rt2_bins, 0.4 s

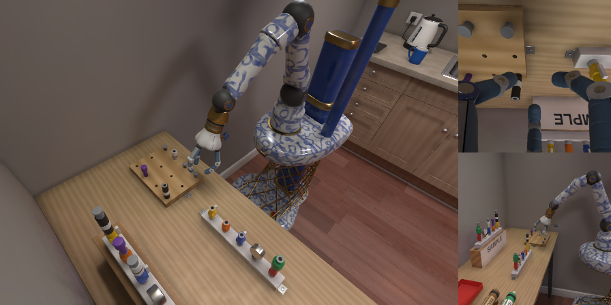R 554 47 942, 42 7 -90, 28 94 20, 49, tips 0 -33 146, 28 16 147, -28 16 147. Base. Camera 834 536 1587, -45 -54 -71, -81 59 7

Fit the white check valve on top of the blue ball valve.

0 131 51 117 129 125 126 166 128 128 128 128 128 128 128 128 128 128 128 128
